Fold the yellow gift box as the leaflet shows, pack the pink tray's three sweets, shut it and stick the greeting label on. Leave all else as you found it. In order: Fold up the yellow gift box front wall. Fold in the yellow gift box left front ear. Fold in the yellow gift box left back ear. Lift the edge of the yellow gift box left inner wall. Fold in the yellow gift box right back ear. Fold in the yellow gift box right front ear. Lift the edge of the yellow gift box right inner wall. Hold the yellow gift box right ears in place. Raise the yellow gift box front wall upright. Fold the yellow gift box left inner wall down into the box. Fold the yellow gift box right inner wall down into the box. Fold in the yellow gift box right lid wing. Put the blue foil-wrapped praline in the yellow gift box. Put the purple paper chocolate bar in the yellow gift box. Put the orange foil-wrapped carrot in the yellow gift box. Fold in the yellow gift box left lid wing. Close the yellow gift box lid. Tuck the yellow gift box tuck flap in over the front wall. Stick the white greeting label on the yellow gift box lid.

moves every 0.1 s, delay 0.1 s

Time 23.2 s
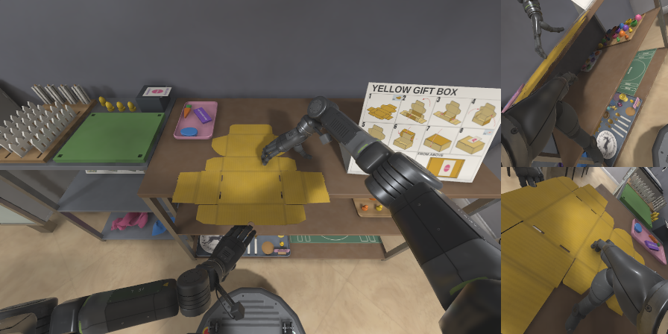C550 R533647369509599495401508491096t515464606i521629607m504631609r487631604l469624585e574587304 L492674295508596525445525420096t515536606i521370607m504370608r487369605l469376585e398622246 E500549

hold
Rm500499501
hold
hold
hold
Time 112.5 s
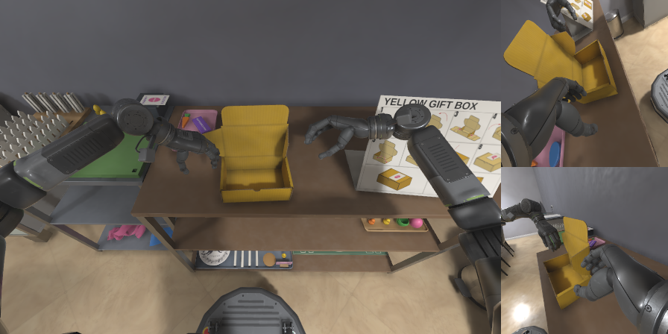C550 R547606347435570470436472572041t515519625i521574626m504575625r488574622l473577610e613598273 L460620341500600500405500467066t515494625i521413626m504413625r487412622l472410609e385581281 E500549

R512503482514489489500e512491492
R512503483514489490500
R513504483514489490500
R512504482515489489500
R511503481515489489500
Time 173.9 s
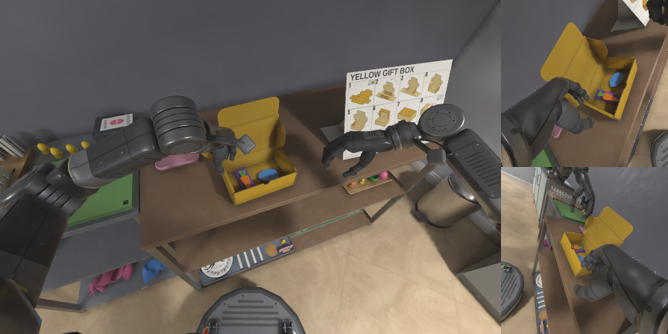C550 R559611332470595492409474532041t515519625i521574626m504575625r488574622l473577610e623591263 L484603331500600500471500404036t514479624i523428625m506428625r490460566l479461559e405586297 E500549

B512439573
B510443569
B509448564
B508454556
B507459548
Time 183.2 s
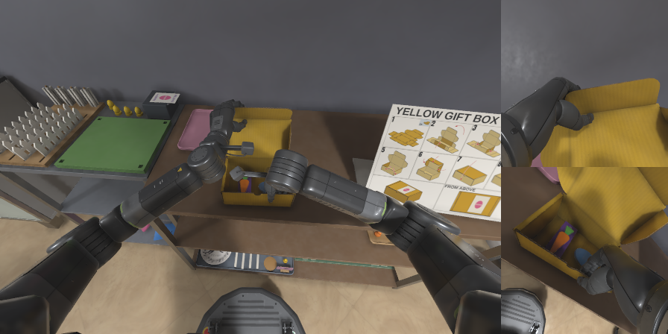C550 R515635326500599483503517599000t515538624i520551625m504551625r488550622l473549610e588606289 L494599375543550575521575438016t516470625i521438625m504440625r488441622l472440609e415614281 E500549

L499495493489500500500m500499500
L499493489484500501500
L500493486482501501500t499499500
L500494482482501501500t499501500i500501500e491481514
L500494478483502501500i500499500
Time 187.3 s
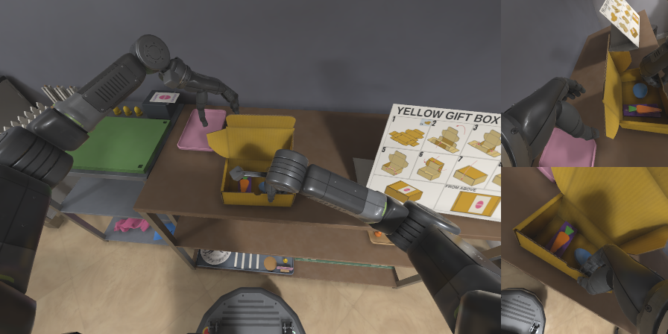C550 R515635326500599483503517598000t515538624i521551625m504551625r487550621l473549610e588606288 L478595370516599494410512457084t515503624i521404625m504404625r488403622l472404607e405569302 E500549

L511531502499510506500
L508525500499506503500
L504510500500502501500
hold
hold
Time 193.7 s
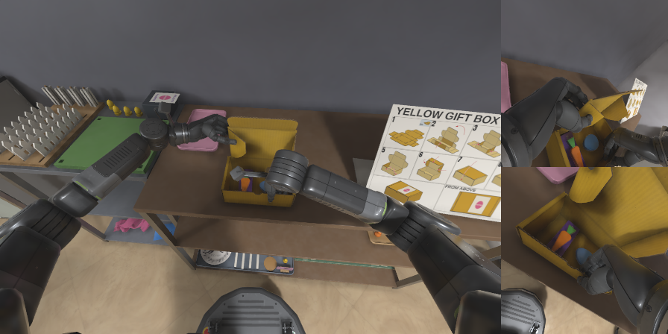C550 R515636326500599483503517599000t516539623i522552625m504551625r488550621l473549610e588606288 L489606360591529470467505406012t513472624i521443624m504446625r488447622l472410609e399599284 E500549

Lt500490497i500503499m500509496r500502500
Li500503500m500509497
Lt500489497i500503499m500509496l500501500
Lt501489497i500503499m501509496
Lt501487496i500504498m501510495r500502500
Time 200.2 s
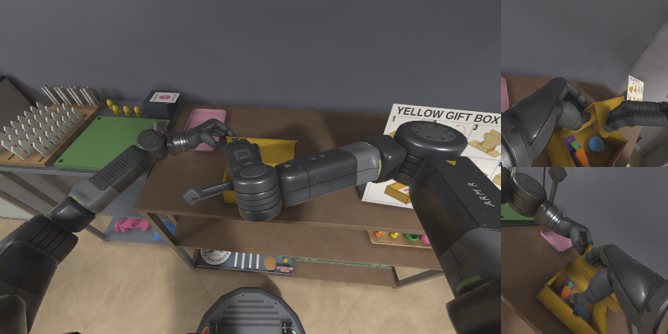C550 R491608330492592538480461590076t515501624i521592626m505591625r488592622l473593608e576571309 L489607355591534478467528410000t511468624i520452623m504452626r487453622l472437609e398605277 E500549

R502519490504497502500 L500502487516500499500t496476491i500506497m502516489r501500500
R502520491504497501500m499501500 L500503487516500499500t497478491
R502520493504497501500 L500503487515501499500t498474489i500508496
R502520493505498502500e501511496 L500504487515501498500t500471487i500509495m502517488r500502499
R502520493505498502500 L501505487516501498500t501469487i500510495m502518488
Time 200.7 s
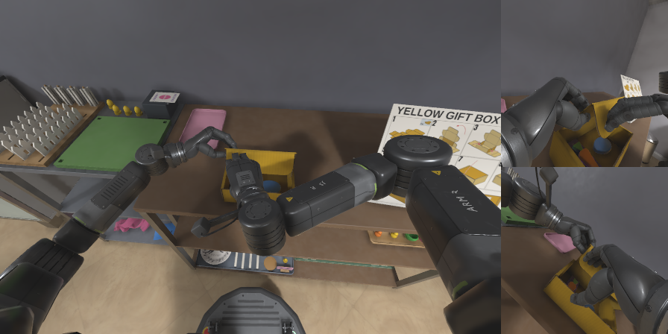C550 R490615324488587547477451584076t515501624i521592626m504592626r488592621l473593608e576578307 L488610349592537488469552420001t510468624i520452623m504452625r488452622l472437609e400613269 E500549

R502520493505498502500r498501500 L501506487516501498500
R502521494504497501500 L501506487516501499500
R502520495505498502500r498502501 L501507488516500499500
R502520496505498502500 L501507489515500499500e510512488
R502521497505498502500 L501508489515501499500e511511489
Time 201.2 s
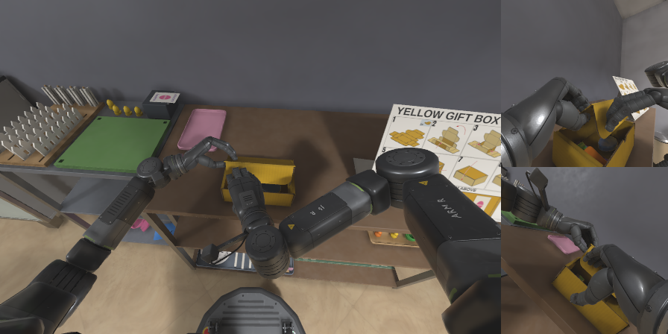C550 R490624320483581555476442578076t515501624i521592626m504592626r488592621l473593608e577585305 L488614344593537498470572438000t509468624i521452622m504452625r487453622l472437609e406622261 E500549

R502521498505498501500 L500509490516501499500t502469487i499508496e512510491
R502521500506498501500r499503500 L501510490516501499500
R502519500505498502500e500508496 L501510491514501499500
R502512501 L501506494509501499500t503469487i500510495
Rr499504500
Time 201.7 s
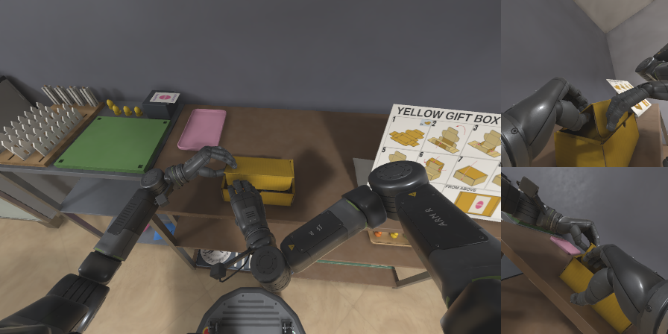C550 R490633318478575563475434571076t515501624i521592626m504592626r487592622l473593608e576591302 L488618340594535508471587459001t509468624i519452622m504452625r487453622l472437609e413627256 E500549

hold
L501499498i502511494
hold
R503494500499500499500
R507483496497500498500r500504499
R512474495493501497500
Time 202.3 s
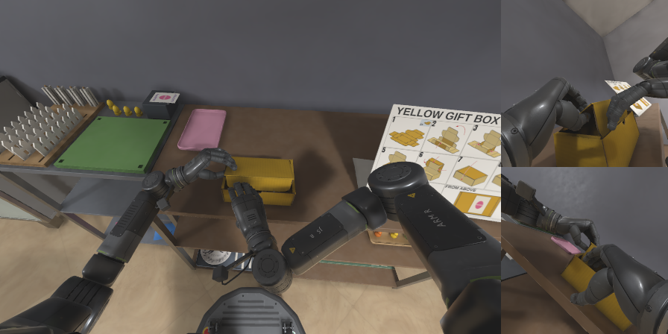C550 R491633318478575562474434571076t515501624i521592626m504592626r487592622l473593608e576591302 L488619340594533509472588462000t510468624i518452622m504452625r487453622l472437609e414628256 E500549

R517471497489502496500e517476505
R519471500485502495500e520470505
R520472500484502494500e521468504 Li502512494r500501500
R520475505485501495500r499501500
R520481514487501496500r499500500
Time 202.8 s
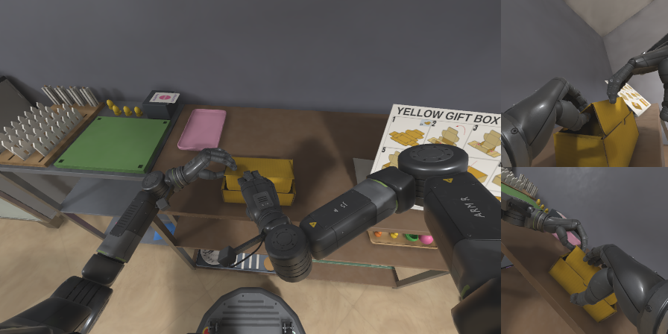C550 R499621316486588545472453584076t515501624i521592626m504592626r487596621l473593608e585580304 L488619339594534508472588462000t510468624i519452622m504452625r487453622l472437609e413628256 E500549

R518492520491501497500r500498501 Li500509496
R513504520r501497501
R508510514
R504507506 Lt503469487i498508496
R501503501 Lt502472489i498506497m502517489r500499500
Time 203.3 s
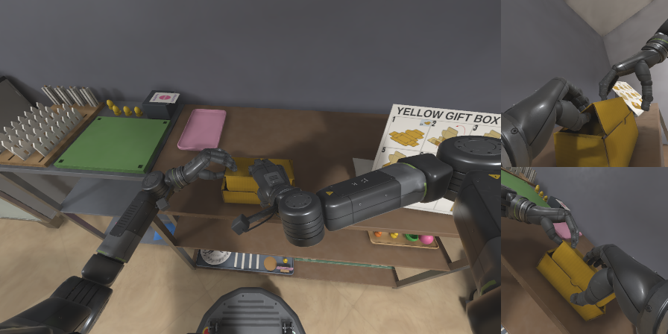C550 R506620324489593535472463588077t515501624i521593625m504592626r488593622l473593608e595572301 L487619339594534508472588462001t511468624i522452623m504453625r487453622l472437609e413628256 E500549

Lt501479492i499503498m502515490
Li500505498
Rm500501499 Lt501484495i500504498m501512493
Lt500494499i500501500m501504498
Ri500498500 L500499500t500501500i500499500m500499500l500499500
Li500498500m499498500r500499500l500498500
Ri501497500 Lt500501499i500498500m499498500r500497500l500497500
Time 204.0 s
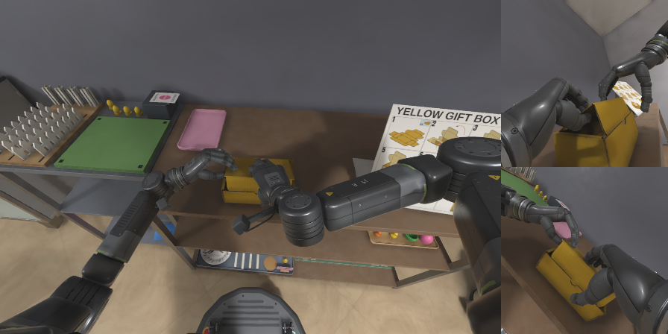C550 R506620324489593536472462588078t515501624i521593625m504593625r488593622l473593608e595573301 L487619339594534508472588462004t511470624i520451623m504451626r487452622l472437609e413628256 E500549

Lt500501499i500497500m500498500r500496500l500497500
Lt500503500i500493501m500493500r500492500l500494500
Lt502505500i500488502m500488499r500488500l501491500
L500498499501500500500t504504500i500489502m500488499r500484500l501494501
Ri500496501 Lt505502500i500492501m500490500r500489500l501498500
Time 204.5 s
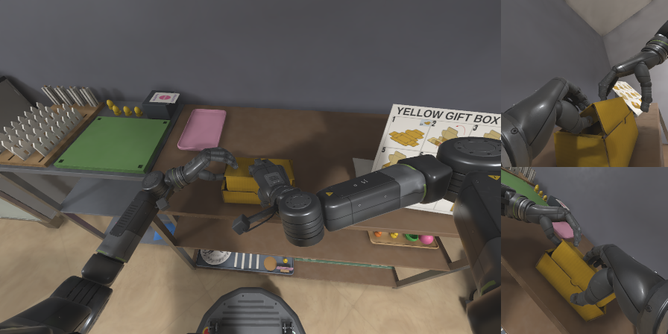C550 R506620324489593536472462588077t515501624i521593625m504593625r488593622l473593608e595573301 L487619339594534508471588462021t512477624i520440624m504441625r487441622l472428609e413628256 E500549

Lt505500500l500503500
Lt504498500i501498501l500504500
Lt503497500
L500499500t502496500i500499500
L498498500t501495500
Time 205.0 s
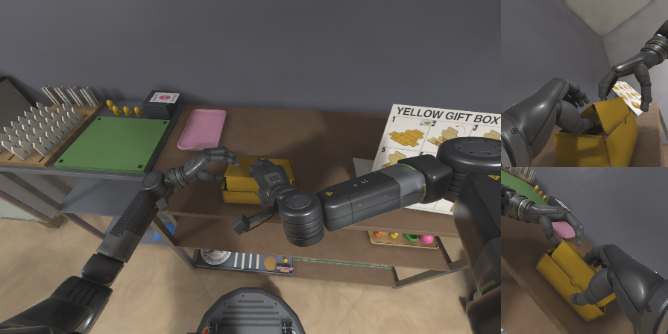C550 R506620324489593536472462588077t515501624i521593625m504593625r488593622l473593608e595573301 L487619339594534508471588462030t516479624i521434626m504434625r487433622l472431609e413628256 E500549

Ri500496500 L489494499
L479490498t500495499
L472488498
L470484498t499496499
Ri500496501 L468473498t499499500e475487497
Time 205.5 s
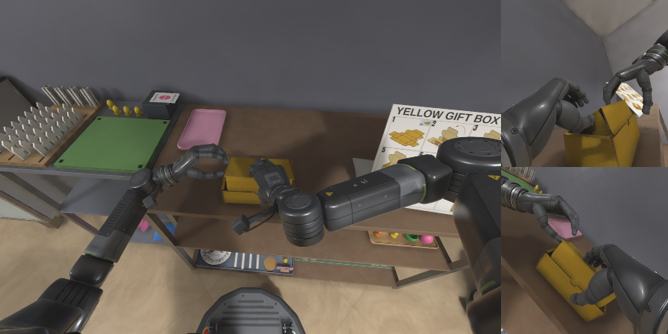C550 R506620324489593536472462588077t515501624i521592625m504593625r488593622l473593608e595573301 L479616339594534508471588462026t517475624i521434625m504434625r487433622l472431609e409626255 E500549

R501501498499500499500 L467462497499500501500
R500506496494500498500 L471461495498498507500t499499500
R499513493488500496500e496496504 L478467493496496513500t499498500
R499518494484500495500e495495504 L485475491495494517500
R500519496485500495500e495496504 L490481491494493519500
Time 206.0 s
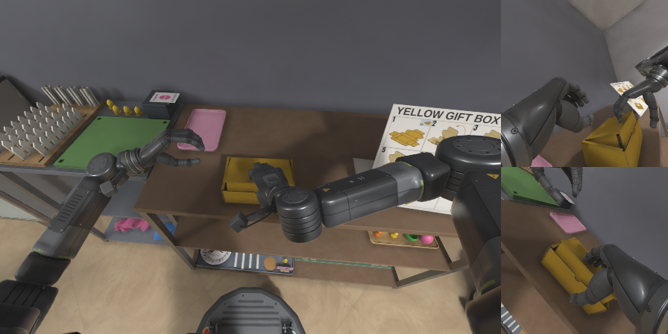C550 R506624322492596526471473592077t515501624i521592626m504593625r488593622l473593608e595572302 L465600337589545510463583458024t515473624i521434625m504434625r487433622l472431609e394616253 E500549

R500514498490500497500 L492484491494494519500
R501510499495500499500 L493486491495494518500
R501505499498500500500 L496490494497496512500
Ri500499500m500499501
Ri500500499
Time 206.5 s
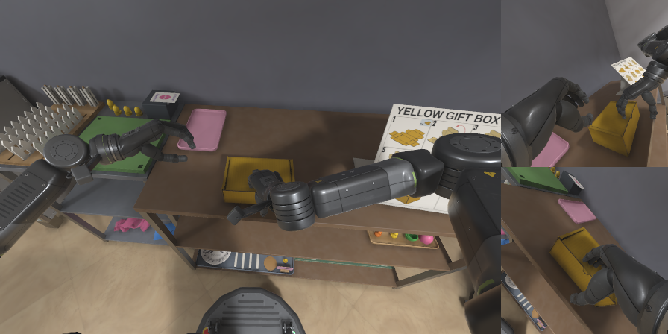C550 R506629321496599514470485594076t515501624i521591626m504594625r488593622l473593608e593572303 L461595334572568513447567447023t515472624i521434625m504434625r487433622l472431609e376596251 E500549

hold
Ri500501500
Ri500502500m500498501
Ri500502500
Rm501498501 L502499500
Rm501497501
L502499500
hold
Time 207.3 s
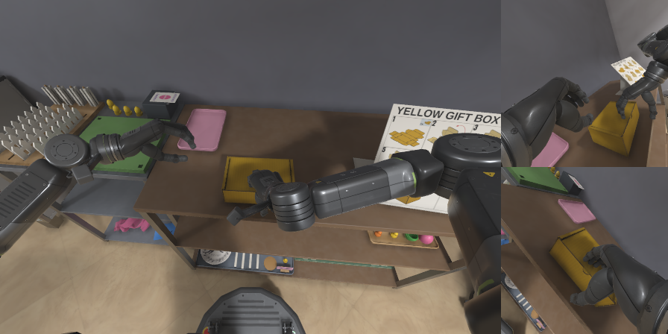C550 R506629321496599515470485594077t515501624i521592625m504593625r488593622l473593608e593572303 L461595334572568513447567447023t515472624i521434625m504434625r487433622l472431609e376596251 E500549

hold
R509484499498499499500 L499495497498498506500
R518466498497498499500 L497490495496496513500
R530456498498496499500m500499500e536463484 L495486493495495516500
R539462496497495499500m500501499 L495486492495495516500
R544465496497495499500 L495487492495495516500
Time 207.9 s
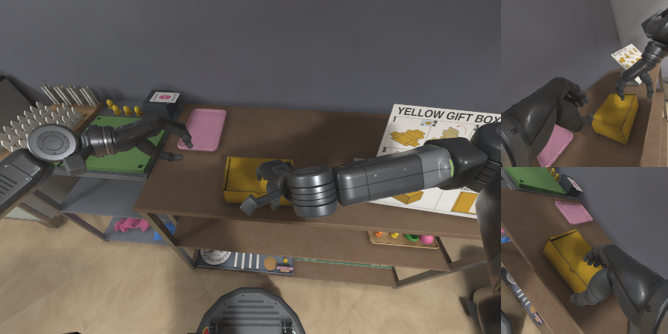C550 R514617320497599512466488593076t515501624i521592625m505591626r488593622l473593608e601564299 L459592332560579512440554441023t515472624i521434625m504434625r487433622l472431609e372586251 E500549

R544466496497495499500 L495487492495494517500
R544465496497495499500 L494488493495494517500
R543466495497495499500 L494488493495495516500
R543466496497495499500 L494488493494495516500
R543466496497495499500 L495488493494495516500
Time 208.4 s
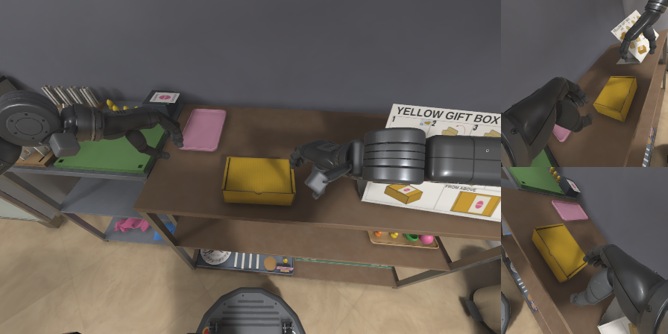C550 R535601318498600506458493591076t515501624i521592625m505592625r488593622l473593608e623552279 L454587328535593509434531432023t515472624i521434625m504434625r487433622l472431609e369575255 E500549

R543466497497495499500 L495488494495494517500
R543467496497495498500 L495489494495495517500
R543466496497495498500 L494489494495495517500
R540469496497495498500 L494490494495495515500
R526479497 L496493496497497510500
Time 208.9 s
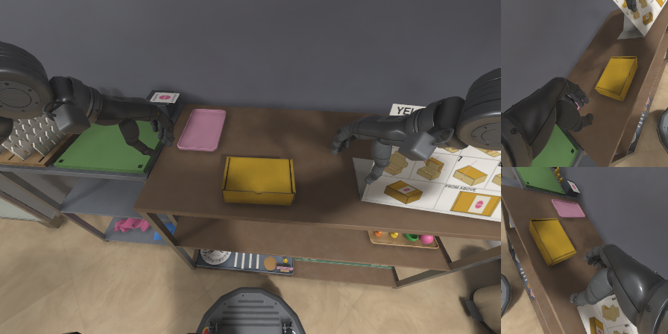C550 R557584316500600502451498587076t515501624i521592625m505592625r488593622l473593608e634549255 L450582325506600502436506424023t515472624i521434625m504434625r487433622l472431609e373571267 E500549

hold
R500499500499499500500
L499499501500500500500
hold
hold
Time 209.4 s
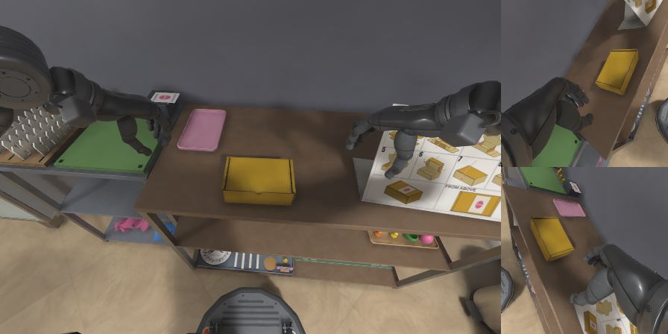C550 R561580316500600500448500586076t515501624i521592625m505592625r488593622l473593608e636550250 L449581324500600500437500422023t515472624i521434625m504434625r487433622l472431609e375570271 E500549

hold
hold
R499499501 L499500499
hold
hold
L500499500
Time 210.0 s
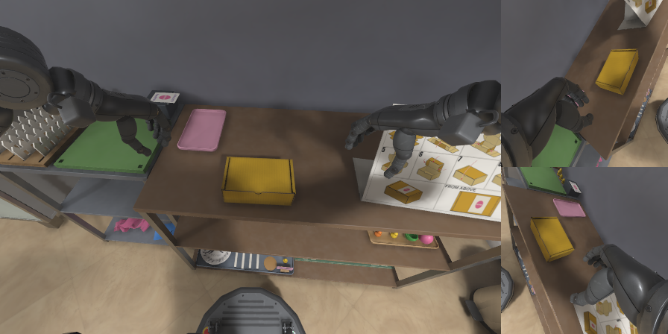C550 R561580316500600500448500586076t515501624i521592625m505592625r488593622l473593608e636550251 L449581324500600500437500422023t515472624i521434625m504434625r487433622l472431609e374569271 E500549

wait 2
Lt500502501i500498501
Lt500510502i500488502m500507496r501505497l501501500
Lt499523502i497474502m501521476r501519485l503514495
Lt500532500i495467499m502522460r502528464l507528479
Lt500530497i495473496m502513459r502520454l507528460
Lm501503477r501506466l503514459
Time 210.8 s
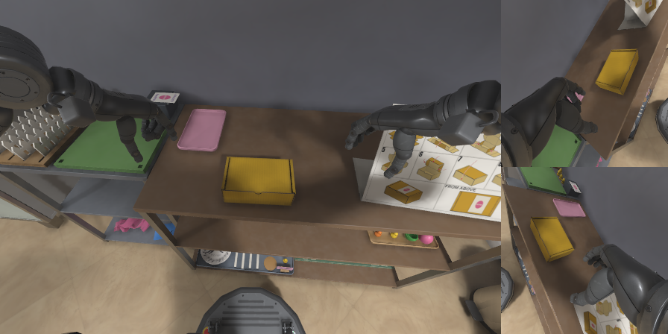C550 R561580316500600500448500586076t515501624i521592625m505592625r488593622l473593608e636550251 L449581324500600500437500422054t515499626i517403626m505457593r489458595l477454596e374569271 E500549

Li499495498m501501491r500499481l501503475
Lm500499495l500499492
Lr500500496l500500498
Ll500500498
hold
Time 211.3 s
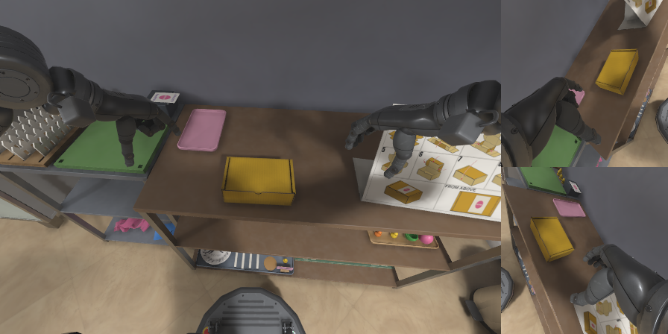C550 R561580316500600500448500586076t515501624i521592625m505592625r488593622l473593608e636550251 L449581324500600500437500422072t515512623i515394623m506456574r490460567l479462561e374569271 E500549

Ll500500498
hold
B502501494
B505504481
B510507463
B514509448
B518511437
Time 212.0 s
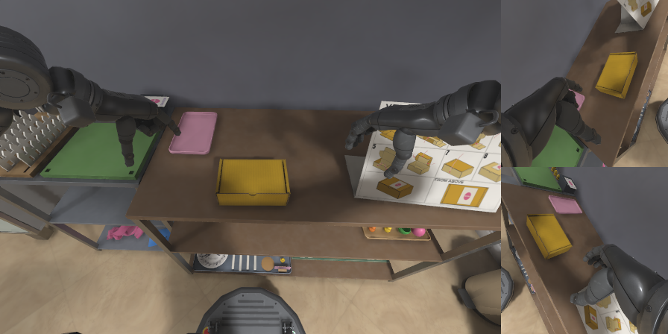C550 R561580316500600500448500586076t515501624i521592625m505592625r488593622l473593608e635550254 L449580324500600500437500422072t515512623i515394623m506456574r490460566l478462560e374570268 E500549

B519512432
B519512431
B518511436
B515509446
B511507460
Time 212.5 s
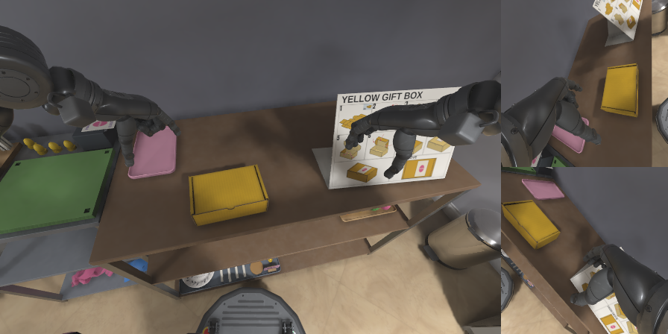C550 R561580316500600500448500586076t515501624i521592625m505592625r488593622l473593608e636550252 L449581324500600500437500422072t515512623i515394623m506456574r490460566l478462560e374569267 E500549

B506504478
hold
hold
hold
hold
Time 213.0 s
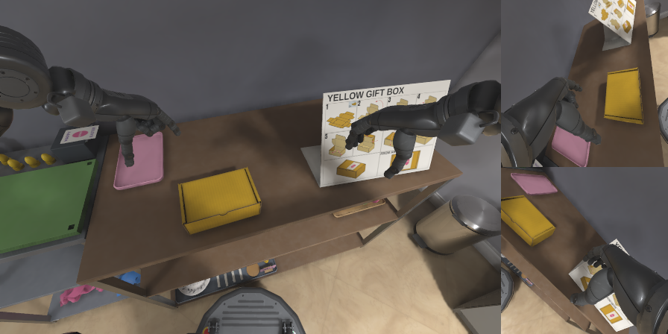C550 R561580316500600500448500586076t515501624i521592625m505592625r488593622l473593608e636550251 L449580324500600500437500422072t515512623i515394623m506456574r490460566l478462560e374569271 E500549

hold
hold
hold
hold
hold
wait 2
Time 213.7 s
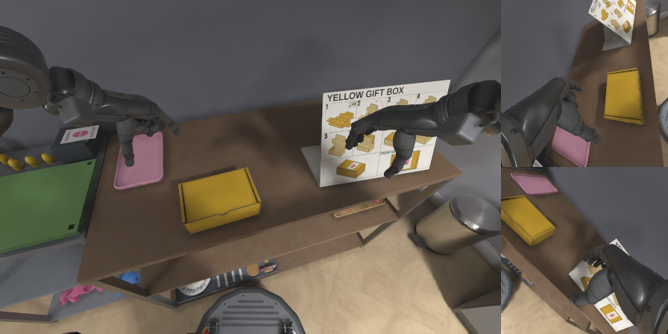C550 R561580316500600500448500586076t515501624i521592625m505592625r488593622l473593608e636550251 L449581324500600500437500422072t515512623i515394623m506456574r490460566l478462560e374569271 E500549

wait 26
R493503504499495499500t500503500i500497500m499498500r500499500l500497501 L494501507503501503500t501493502i500508502
R487506509499491498500t500508500i500491500m499492500r500493500l500492501 L487503515506502507500t501488501i500514502
R482508513498488498500t500512500i500487500m500488500r500489500l500488501 L479506524510503512500t500485501i500517501
R482508513498488498500t500512500i500487500m500488500r500489500l500489500 L473507530513505515500t500489500i500513500
R482508513498488498500t500511500i500488500m500488500r500489500l500489500 L469507533513506518500t500489500i500512500
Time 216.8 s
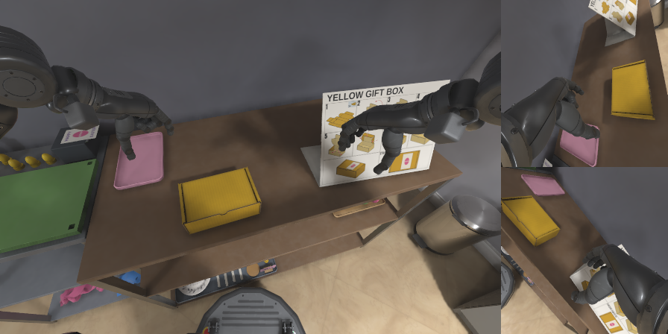C550 R557582319502600499440502580062t515508624i521584625m504585625r488587622l473584610e634549257 L444582330492599507435500424054t516501625i515408625m506456574r490460566l478462560e374570271 E500549

R483508512499488498500t500510500i500488500m500488500r500488500l500489500 L468506532512505519500t500488500i500513500
R483508512499488498500t500510500i500488500m500488500r500488500l500489500 L468505530512505520500t500488500i500512500
R483508511499488498500t500510500i500488500m500488500r500487499l500489500 L467505528511505520500t500489500i500511500
R483508511499489498500t500510500i500495500m500495500l500495500 L467505526509505521500t500491500i500505500
R483508511499488498500t500509500i500496500m500495500r500494500l500496500 L467506525508505521500t500496500i500501500
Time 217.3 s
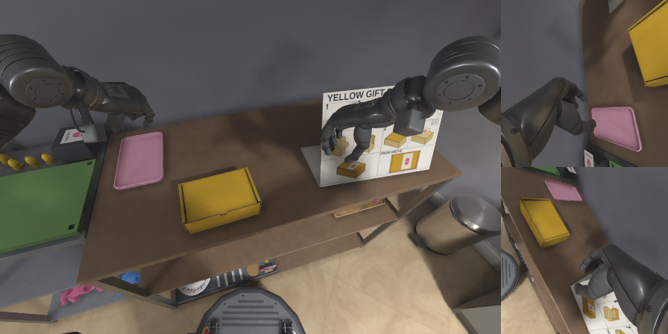C550 R549587325506600496425507566027t515524624i521565625m504566625r488568622l473567609e629548269 L428585346463588529429493430027t515484625i515427625m506456574r490460566l478462560e374570269 E500549

R483508511498488498500t500508498i500495499m500497499r500496500 L469506523506506521500t501493498i501510498m500500499r500500499l501499499
R483508512498488498500t500501500i500498500m500498500r500499500 L468506521505505522500t500499500i500502500m500500501r501500500l501499500
R483508512498489498500t500503500i500499500m500499500r500499500e485497522 L469506520504505523500t500497500i500502500m500500501
R483508511499489499500t501513496i500494498m500497499 L470507519503505523500t500486497i501511497m500500498r500500498l500500498
R483507511499488499500t500501500i500501500m500499500r500499500 L470508517501506522500t499499500i499498500m500501500r499500500l500501500
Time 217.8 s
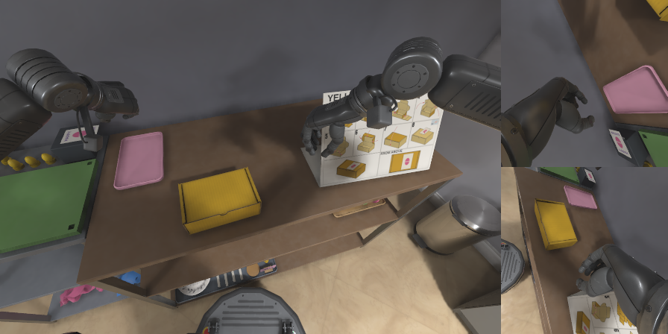C550 R540591331511599495414512549013t515532624i521560625m504561625r488562621l473563609e621548281 L410587358437566541429473435018t516477624i516432625m506456574r491460566l479461560e374570269 E500549

R483507511499488498500 L471509516500506522500i499496501m500500501
R484507511499488498500 L472510514499505522500m500500501r500500501l500500501
R484508511499488498500 L473512513497505523500t500503501
R483508511498488498500 L474513512496505522500
R483508510498488498500 L475515511495506522500
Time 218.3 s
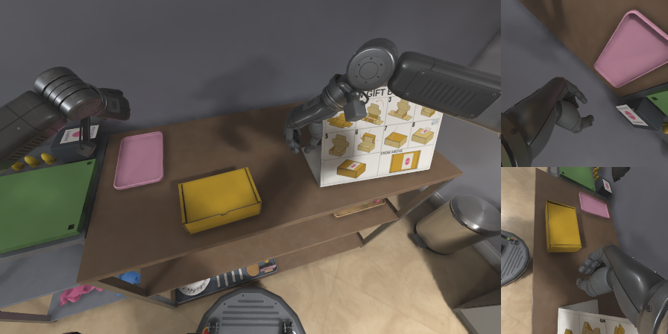C551 R532595337515599495406516530011t515534624i521560625m504560625r488561622l473563609e612549291 L395592366421538547439446442017t514476624i515431625m506456574r490460566l479461559e375571270 E500549

R483507510499488498500 L476517510493506521500
R484508510499488498500 L477519509492505521500
R484507511499488498500 L479520509491505520500
R484508511498489498500 L480521508490505520500
R484508511499488498500 L481523507488505519500e506502508
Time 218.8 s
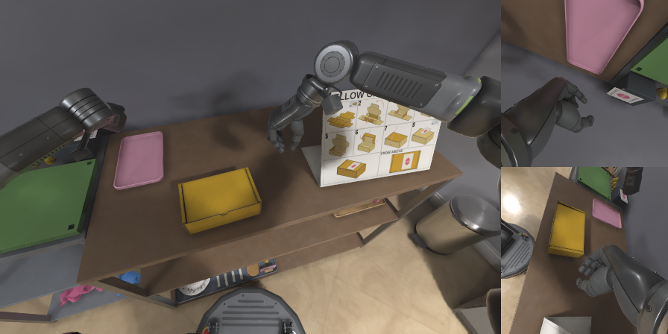C551 R523600343520598496402520509012t515534624i521560625m504560625r488561622l473563609e600551300 L383600372416515552459421455017t515476625i515431625m506456574r490460566l479461559e377573272 E500549

R484508511499488498500 L482525507487505518500
R484507511499488498500 L483526507486506517500
R484508510498488498500 L483529506485506517500
R484508510498488498500 L485531505484505516500
R484508511499488498500 L486530504484505514500
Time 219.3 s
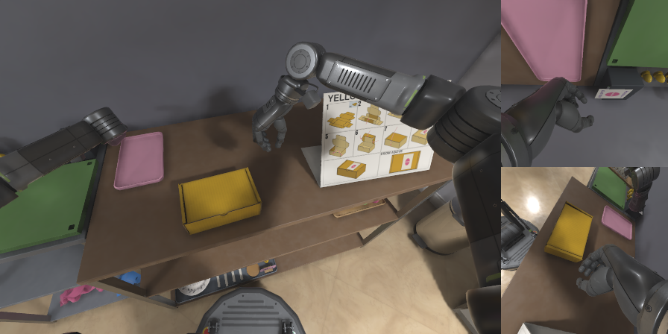C551 R515604348524597497404524488012t515534624i521560625m504560625r488561622l473563609e586554307 L373613376419501558483404478017t515476625i515431625m506456574r490460566l479461559e380576276 E500549

R484507511499488498500 L489525503486504511500
R485507510499489498500 L492519501489503508500
R490504506499493499500 L497510500494502504500
hold
hold
